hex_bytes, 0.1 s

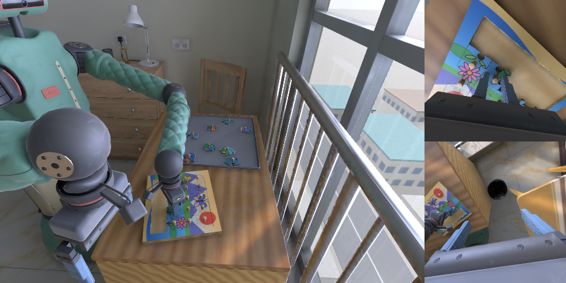R -169 377 237, 0 100 0, -26 0 -96, 110. L -123 671 555, 0 100 0, -53 0 85, 26. Base. Camera 702, 1 56 83, 100 -2 0

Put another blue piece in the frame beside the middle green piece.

8008008008008008000007BE829786800800800C29800800800
